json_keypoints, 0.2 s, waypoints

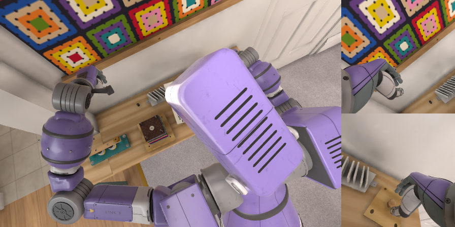R 557 -271 57, 0 0 -100, 98 -17 0, 40, tips 15 19 124, 24 74 126, 7 74 125, -10 41 65. L 528 297 399, 17 0 -98, -98 8 -17, 11, tips 14 -34 124, 23 -60 125, 7 -60 125, -10 -40 66. Base. Camera 108 123 926, 37 0 -93, -40 -90 -16
{"right": {"points": [556.4, -271.0, 177.3, 527.5, -265.7, 57.2, 586.1, -276.0, 57.4], "thumb": [14.6, 19.4, 124.4], "index": [23.9, 74.1, 125.6], "middle": [6.8, 73.8, 125.4], "ring": [-9.8, 40.6, 65.5]}, "left": {"points": [506.9, 296.4, 517.4, 512.3, 298.0, 396.5, 543.2, 295.3, 402.0], "thumb": [14.4, -33.7, 124.0], "index": [23.3, -60.2, 125.0], "middle": [6.8, -60.2, 125.5], "ring": [-9.7, -40.1, 65.8]}, "base": [0.0, 0.0, 0.000]}

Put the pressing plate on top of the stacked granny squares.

{"right": {"points": [556.4, -271.0, 165.3, 527.5, -265.7, 45.2, 586.1, -276.0, 45.4], "thumb": [14.7, 19.2, 124.4], "index": [23.8, 74.5, 125.6], "middle": [6.7, 73.8, 125.4], "ring": [-9.8, 40.6, 65.6]}, "left": {"points": [506.9, 296.6, 517.1, 512.4, 298.0, 396.3, 542.9, 295.5, 401.6], "thumb": [14.5, -33.6, 124.0], "index": [23.3, -60.1, 125.0], "middle": [6.7, -59.3, 125.4], "ring": [-9.8, -40.8, 65.1]}, "base": [0.0, -0.1, 0.000]}
